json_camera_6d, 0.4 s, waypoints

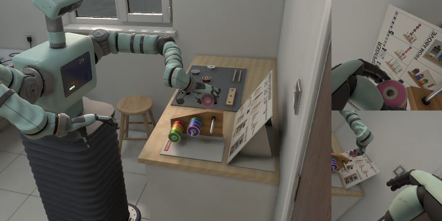R -191 75 947, 50 63 59, 78 -63 1, 81, tips 13 -10 103, 18 89 104, 3 90 105. L 174 -42 1297, 26 52 81, -96 22 17, 49, tips 12 -7 105, 18 -69 105, 3 -70 105. Base. Camera 875, -5 -86 -51
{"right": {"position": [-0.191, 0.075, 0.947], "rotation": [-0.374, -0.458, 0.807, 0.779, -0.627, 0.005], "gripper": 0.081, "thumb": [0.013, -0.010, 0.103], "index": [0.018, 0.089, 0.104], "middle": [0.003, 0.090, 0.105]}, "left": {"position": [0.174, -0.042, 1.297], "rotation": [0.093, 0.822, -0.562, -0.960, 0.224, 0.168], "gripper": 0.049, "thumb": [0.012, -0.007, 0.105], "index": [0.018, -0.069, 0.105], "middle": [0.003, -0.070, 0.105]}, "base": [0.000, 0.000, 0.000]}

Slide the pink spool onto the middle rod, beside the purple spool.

{"right": {"position": [-0.191, 0.075, 0.947], "rotation": [-0.374, -0.458, 0.806, 0.779, -0.627, 0.005], "gripper": 0.081, "thumb": [0.013, -0.010, 0.103], "index": [0.018, 0.089, 0.104], "middle": [0.003, 0.090, 0.105]}, "left": {"position": [0.096, 0.096, 1.283], "rotation": [-0.058, 0.987, -0.147, -0.955, -0.012, 0.296], "gripper": 0.035, "thumb": [0.013, -0.021, 0.104], "index": [0.017, -0.059, 0.104], "middle": [0.003, -0.065, 0.104]}, "base": [0.000, 0.000, -0.001]}
